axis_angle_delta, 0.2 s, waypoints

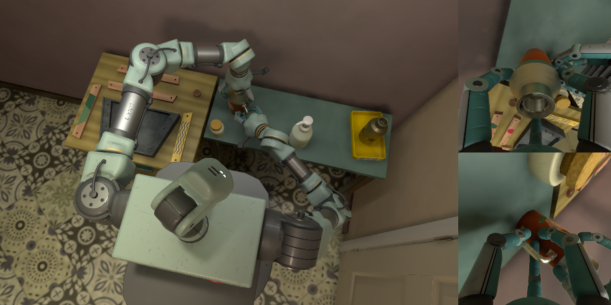R 504 -25 62, 60 53 -60, 50 33 80, 15, tips 0 -16 147, 13 8 147, -14 8 147. L 557 4 126, 1 -1 -100, -60 -80 0, 77, tips 0 48 146, 39 -24 146, -41 -20 146. Base. Camera -32 -98 1238, 30 8 -95, 20 -98 -1

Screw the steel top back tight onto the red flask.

right position: 0.3 -0.4 0.0; rotation: -0.81 -0.58 0.03 0.7; gripper: 1.6; thumb: 0.0 0.0 0.0; index: 0.0 0.0 0.0; middle: 0.0 0.0 0.0
left position: -0.3 0.3 -0.4; rotation: 0.50 0.37 -0.78 1.3; gripper: 6.3; thumb: 0.0 -2.0 -0.4; index: -3.2 2.0 -1.2; middle: 3.6 1.1 -1.3
base: 0.0 0.0 0.0
